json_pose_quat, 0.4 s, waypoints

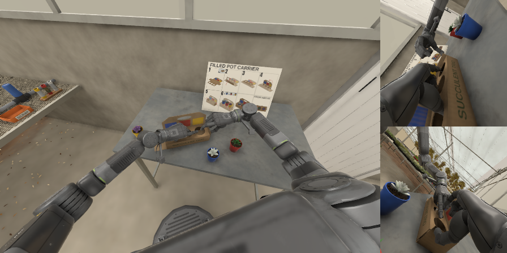R 431 -241 84, 18 63 -76, -2 77 63, 41, tips 15 9 117, 15 86 119, 6 44 74, -10 40 66, -21 39 59. L 472 -134 35, 43 -42 -80, 15 91 -40, 70, tips 11 5 125, 18 -117 119, 6 -43 74, -10 -40 66, -21 -39 60. Base. Head -19 49. Camera 70 -27 595, 62 -21 -76, -32 -95 0
{"right": {"position": [0.431, -0.241, 0.084], "rotation": [0.090, 0.019, 0.937, 0.337], "gripper": 0.041, "thumb": [0.015, 0.009, 0.117], "index": [0.015, 0.086, 0.119], "middle": [0.006, 0.044, 0.074], "ring": [-0.010, 0.040, 0.066], "little": [-0.021, 0.039, 0.059]}, "left": {"position": [0.472, -0.134, 0.035], "rotation": [0.233, 0.026, 0.948, -0.215], "gripper": 0.070, "thumb": [0.011, 0.005, 0.125], "index": [0.018, -0.117, 0.119], "middle": [0.006, -0.043, 0.074], "ring": [-0.010, -0.040, 0.066], "little": [-0.021, -0.039, 0.060]}, "base": [0.000, 0.000, 0.000], "head": [-0.323, 0.852]}

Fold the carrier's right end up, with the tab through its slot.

{"right": {"rotation": [0.090, 0.019, 0.937, 0.338], "gripper": 0.043, "thumb": [0.016, 0.007, 0.118]}, "left": {"position": [0.470, -0.133, 0.029], "rotation": [0.228, 0.024, 0.948, -0.218], "gripper": 0.083, "thumb": [0.020, 0.018, 0.121], "index": [0.018, -0.118, 0.118], "ring": [-0.010, -0.040, 0.067], "little": [-0.021, -0.039, 0.059]}}
